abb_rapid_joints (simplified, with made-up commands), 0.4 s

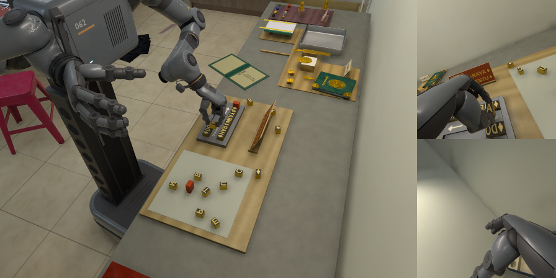R joints -38 95 63 140 -143 59 -21, 514 -279 522, 89 43 -12, 44 -90 4, 96, tips 17 -13 122, 29 106 123, 6 107 125, -18 107 121. L joints 11 48 -58 133 -2 -86 100, 426 109 93, 5 -21 -98, -91 -42 4, 9, tips 17 -27 123, 25 -63 125, 6 -44 68, -13 -41 60. Torso joints 713. Camera 864 -557 849, -39 56 -73, 85 53 -5
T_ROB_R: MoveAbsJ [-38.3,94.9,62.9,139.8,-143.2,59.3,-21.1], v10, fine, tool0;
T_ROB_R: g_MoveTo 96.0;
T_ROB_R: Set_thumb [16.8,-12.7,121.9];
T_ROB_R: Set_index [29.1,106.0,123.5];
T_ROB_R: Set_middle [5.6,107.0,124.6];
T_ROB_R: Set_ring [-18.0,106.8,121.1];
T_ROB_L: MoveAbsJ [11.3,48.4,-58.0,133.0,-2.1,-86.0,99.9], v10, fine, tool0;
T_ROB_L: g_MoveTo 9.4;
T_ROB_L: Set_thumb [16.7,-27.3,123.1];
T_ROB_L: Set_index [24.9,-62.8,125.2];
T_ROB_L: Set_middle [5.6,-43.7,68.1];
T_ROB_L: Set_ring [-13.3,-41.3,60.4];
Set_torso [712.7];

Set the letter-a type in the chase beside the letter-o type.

T_ROB_R: MoveAbsJ [-38.3,94.9,62.8,139.7,-143.3,59.3,-21.1], v10, fine, tool0;
T_ROB_L: MoveAbsJ [2.4,57.4,-57.1,136.5,-6.3,-78.3,102.6], v150, fine, tool0;
T_ROB_L: g_MoveTo 0.0;
T_ROB_L: Set_thumb [17.6,-31.8,122.1];
T_ROB_L: Set_index [24.9,-57.8,123.1];
T_ROB_L: Set_middle [5.6,-43.7,68.0];
T_ROB_L: Set_ring [-13.2,-41.3,60.3];
